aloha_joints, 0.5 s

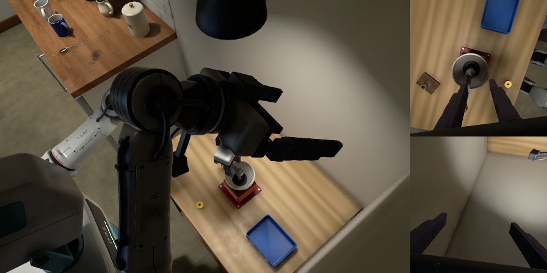R joints 151 3 -100 36 94 -98 26, 554 -142 699, 77 -18 -62, 8 98 -18, 128. L joints 111 7 -105 60 -65 90 -11, 541 36 231, -1 0 -100, -88 -47 1, 44. Torso joints 398. Base. Camera 325 -302 1092, 20 48 -85, 84 -53 -10
[1.943, 0.118, -1.831, 1.056, -1.137, 1.579, -0.194, 0.34, 2.633, 0.056, -1.739, 0.624, 1.646, -1.708, 0.459, 1.00, 0.398, 0.000, 0.000, 0.000]

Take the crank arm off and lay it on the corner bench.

[1.807, 0.078, -1.845, 0.979, -1.233, 1.494, -0.578, 0.34, 2.633, 0.058, -1.739, 0.625, 1.647, -1.708, 0.460, 1.00, 0.398, 0.000, 0.000, 0.000]
